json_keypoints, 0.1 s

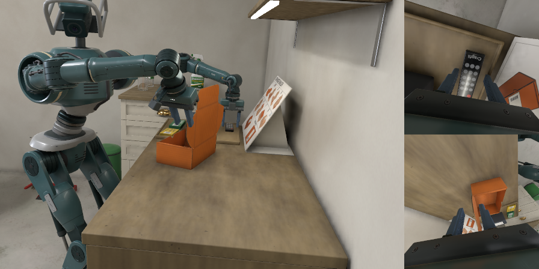R 598 -191 187, -1 52 -85, -100 -1 0, 34. L 526 448 29, 0 0 -100, 93 37 0, 58. Base. Camera 1063 -1116 449, -38 88 -28, 91 41 5
{"right": {"points": [598.2, -254.0, 288.9, 624.6, -190.9, 186.7, 570.5, -191.3, 186.8]}, "left": {"points": [526.2, 448.7, 149.0, 562.1, 462.8, 28.9, 489.5, 434.0, 29.1]}, "base": [0.0, 0.0, 0.000]}

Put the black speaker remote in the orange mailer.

{"right": {"points": [598.1, -254.1, 289.2, 624.5, -191.0, 186.9, 570.4, -191.4, 187.1]}, "left": {"points": [525.0, 448.1, 145.1, 560.0, 461.8, 25.2, 491.1, 434.5, 24.9]}, "base": [0.0, -0.2, 0.000]}
